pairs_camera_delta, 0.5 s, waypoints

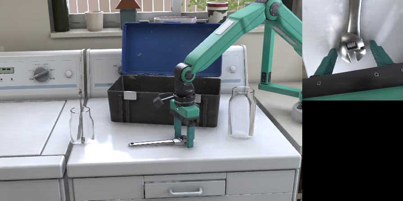R 105 123 1253, 1 94 33, -40 -30 87, 72. Camera 551, -2 -94 -33

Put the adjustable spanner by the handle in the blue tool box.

position x=-34 y=-42 z=-21 rotation rx=+0.2 ry=+0.1 rz=-0.1 grip=-17
